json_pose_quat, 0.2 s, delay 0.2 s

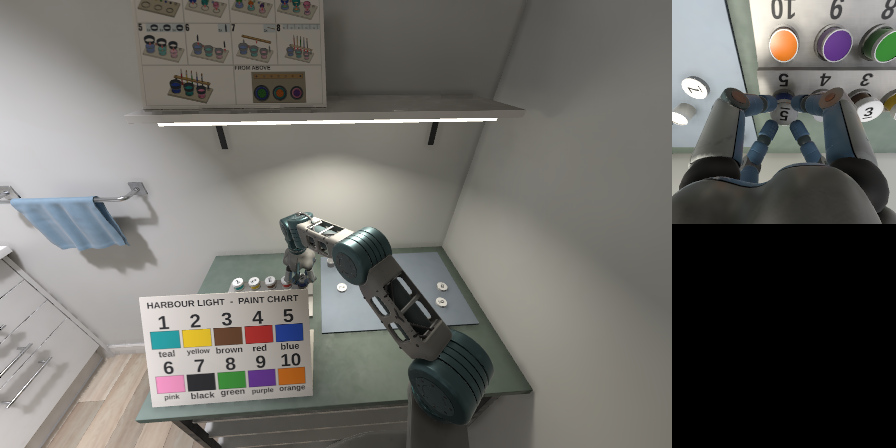R 639 279 880, 13 1 -99, 67 74 9, 32, tips 0 -26 157, 26 0 157, 0 25 157, -25 0 157. Base. Camera 28 162 1565, 81 -1 -59, -2 -100 0
{"arm": {"position": [0.639, 0.279, 0.880], "rotation": [0.058, 0.359, 0.931, 0.028], "gripper": 0.032, "thumb": [0.000, -0.026, 0.157], "index": [0.026, 0.000, 0.157], "middle": [0.000, 0.025, 0.157], "ring": [-0.025, 0.000, 0.157]}, "base": [0.000, 0.000, 0.000]}

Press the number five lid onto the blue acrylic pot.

{"arm": {"position": [0.637, 0.279, 0.862], "rotation": [0.059, 0.360, 0.931, 0.028], "gripper": 0.010, "thumb": [0.000, -0.020, 0.155], "index": [0.018, 0.000, 0.154], "middle": [0.000, 0.020, 0.155], "ring": [-0.018, 0.000, 0.155]}}
